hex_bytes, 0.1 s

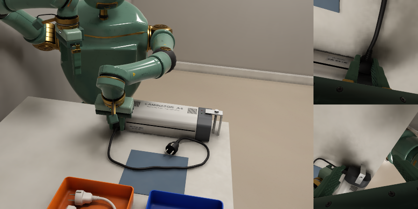R -251 422 969, 0 100 0, -52 0 85, 110. L -97 602 896, 4 95 30, -99 0 13, 24. Camera 639, 3 50 87, 100 -6 0

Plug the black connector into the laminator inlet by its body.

8007FF8008008008000008048018068008008009E3
